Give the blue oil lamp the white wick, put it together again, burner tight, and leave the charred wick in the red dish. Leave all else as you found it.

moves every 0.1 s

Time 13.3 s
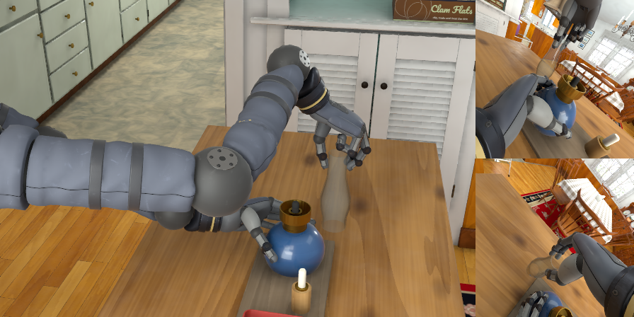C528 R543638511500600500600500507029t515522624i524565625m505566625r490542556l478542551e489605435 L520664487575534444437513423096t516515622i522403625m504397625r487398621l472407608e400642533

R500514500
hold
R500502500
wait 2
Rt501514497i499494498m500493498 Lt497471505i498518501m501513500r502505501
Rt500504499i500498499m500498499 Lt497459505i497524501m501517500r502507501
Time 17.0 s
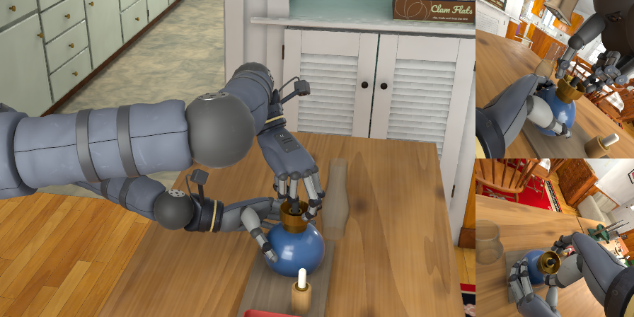C528 R521646486500600500561500421053t515512624i524580625m506581625r490540566l478539559e489582429 L520663486575534444437513423096t516514622i522403625m504397625r488398621l472406608e400642533

R500514500t500510500i500495500e500499504
Rt500498500i500501500m500495500e500500502
Rt501511499i499494500m500495499r500500499
Rt502525495i498486498m500488497r500500497l501500497
Rt504537490i498480496m499483494 Lt497460504
R500501500500499500500r500500497
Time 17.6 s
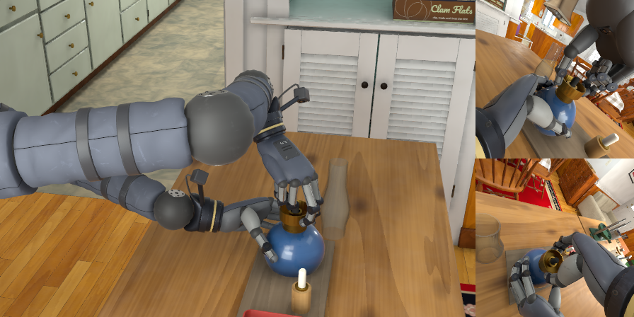C528 R521648486500600500561500421048t515515624i524578625m506578625r490540564l479539557e489582429 L520663486575534444437513423096t516514622i522403625m504397625r488398621l472406608e400642533

R500500500500493500500t504537489i498479495m500481494r500500497l501501498
R500500500500485500500l501501498
R501500500501471500500r500500497l500501498
R501500500501459500500
R500500500500454500500t504536490i498480496r500501497l500500498
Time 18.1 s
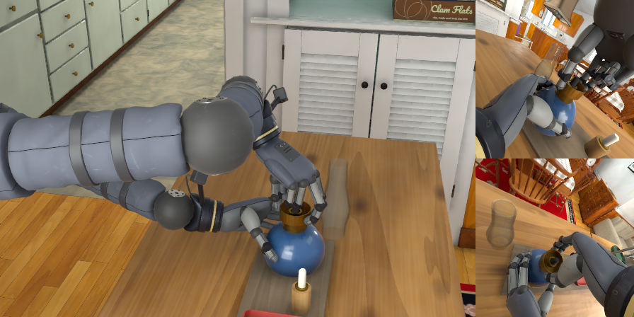C528 R521648485500600500587500451047t515515624i524578625m506577625r490540560l479541554e489581420 L520663486575534444437513423096t516514622i522403625m504397625r488398621l472406608e400642533

R500501500500454500500t504535490m499482495l500501498
R500501501500453500500t503534491i498481497m499483496r500501498
R500501500500453500500t503533492r500501498l500501498
R499501500500453500500t503532492i499482497m500484496
R499501500500454500500t503531492r500501499
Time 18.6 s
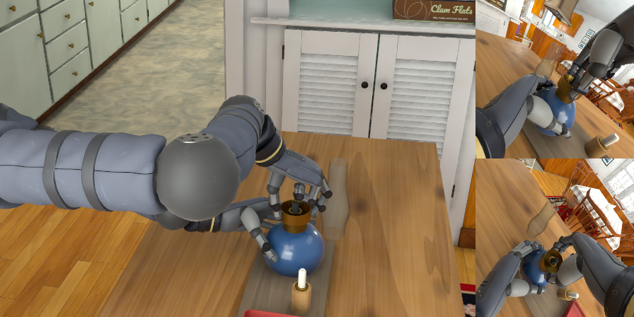C528 R521648485500600499593500536047t514515624i524578626m505577625r490541556l478542551e484583398 L520663486575534444437513423096t516514622i522403625m504397625r488398621l472406608e400642533

R500501500501457500500t503530493m501485496r500502499 Lt497461504i497527500r501507501
R500501500501460500500t503529493i498483497
R500501501501470500500m500485496
R500501501500486500500
hold
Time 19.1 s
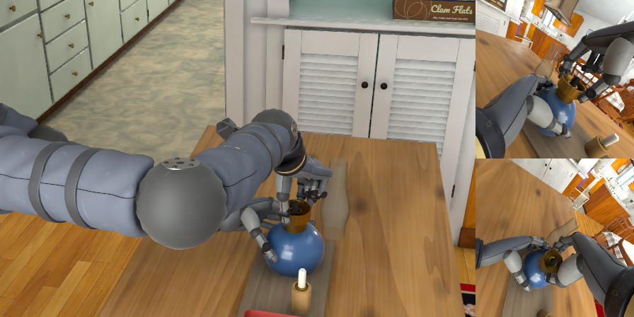C528 R521648486500600501558499581047t514515624i524578626m506577625r490543556l478542551e481586391 L520663486575535444437513423096t516514622i521404625m504397625r488398621l472406608e400642533

hold
Rt503523496i499487498m500489497
R500501500500501500500t501508499i500496499m500496499
R500501500500503500500t500499500i500501500m500501500
R499501500500506500500t500498500i500502500m500502500
R499501500500511501500t500497500i500503500m500503500
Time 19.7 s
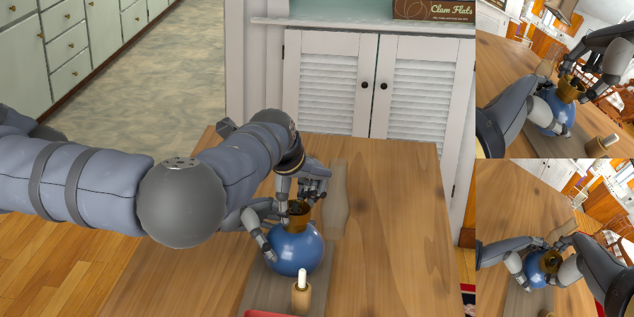C528 R521648486500600500560499580051t514513624i524579626m506579625r490543556l478542551e481586391 L520663486575534444437513423096t516514622i521404625m504397625r488398621l472406608e400642533

R500501500500518501500t501497500i500504500m500504500
R501500500499529500500t501493500i500507500m500508500r500498504l500498504 Lt496462505m502518501l502501500
R501499500499540500500t501496500i500504500m500506500l500499503
R500499500500547499500m500502500r500498507l501498506
R500500500500551499500t500501500l501500503e513493538
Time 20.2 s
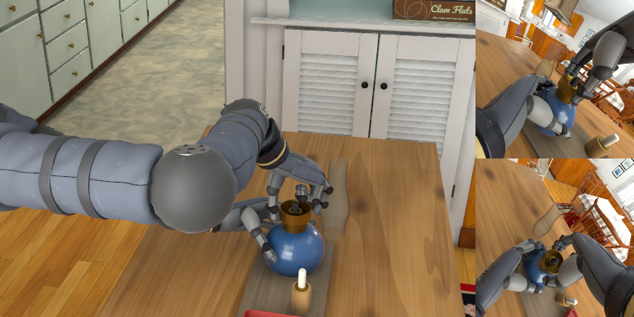C528 R521648486500600500595500532064t515507624i524586626m506587625r490541560l478540555e484585399 L520663486575534444437513423096t515515622i521404625m504397625r488398621l473406607e400642533

R501500500500554500500l500500503
R501499500500555500500t500501500m501500500r500500502l500500502
R500500500499555500500r500500502
R500500500499554500500r500500502
R500501500499554501500l500500501e502495549
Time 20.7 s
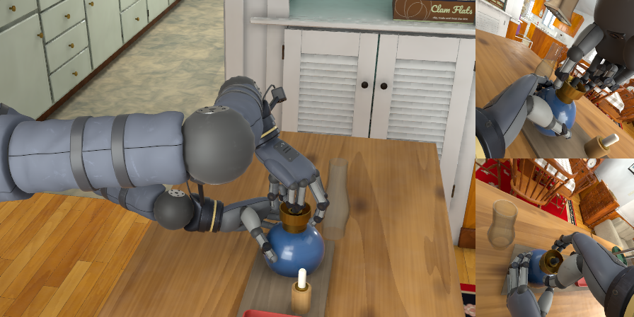C528 R521648486501600501583500445063t515508624i524585626m507586625r490540565l478540558e489584423 L520663486575534444437513423096t515515622i521404625m504397625r488398621l473406607e400642533

R500501500499554501500e497483547
R500499500500554500500e495483544
R500499500500555500500l501499501
R501499499500554500500e496504530
R500501499500554500500
